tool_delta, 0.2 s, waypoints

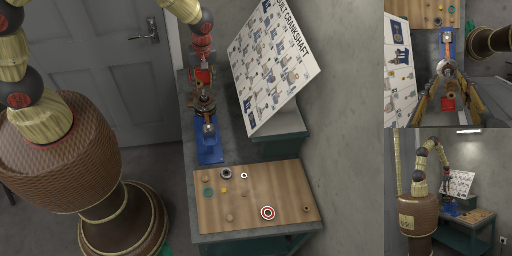R -13 808 762, -1 100 -1, -99 -1 -11, 50. Base. Camera 1096, -6 82 57, 100 7 0

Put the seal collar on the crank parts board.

R499499527500499500500 B500500500
